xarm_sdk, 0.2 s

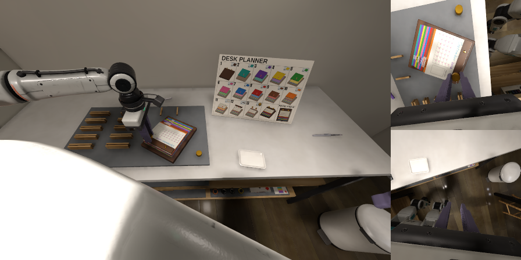R 350 -319 1031, 0 0 -100, 0 -100 0, 30. L 357 337 893, 0 1 -100, -92 -40 0, 25. Base. Head 24 52. Camera 139 31 1343, 57 25 -78, 41 -91 0
right.set_servo_cartesian([350.0, -319.5, 1031.2, 180.0, -0.1, 0.0])
right.set_gripper_position(199)
left.set_servo_cartesian([356.8, 336.8, 892.9, -179.8, 0.6, -66.2])
left.set_gripper_position(164)
base.move(0.0, 0.0, 0.0)
head.move(24.1, 51.6)

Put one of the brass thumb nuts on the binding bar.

right.set_servo_cartesian([350.0, -319.6, 1031.2, 180.0, -0.1, 0.0])
left.set_servo_cartesian([356.7, 336.8, 888.9, -179.8, 0.1, -68.2])
left.set_gripper_position(0)
base.move(-0.1, 0.0, 0.0)
